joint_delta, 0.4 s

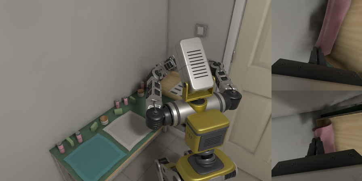R joints 97 23 -98 43 -68 43 -108, 742 -164 123, 64 39 -66, -56 -34 -76, 5. L joints 106 -17 -118 41 74 -79 2, 648 -11 124, 65 40 -65, -55 -35 -76, 4. Torso joints 232. Base. Camera -629 476 886, 81 -20 -56, -28 -96 -6

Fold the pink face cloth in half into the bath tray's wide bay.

R524554449594495493547495 L506508517556511481537496 B500500500
